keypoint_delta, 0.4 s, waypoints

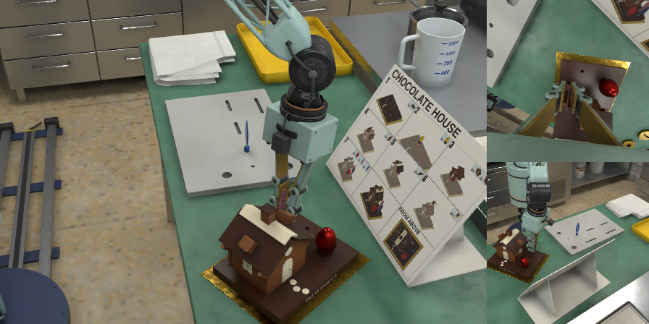R 85 836 923, -11 99 -10, 70 1 -71, 13. Camera 909, 0 61 80, 100 0 0

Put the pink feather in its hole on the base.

R500509501506501496500500503
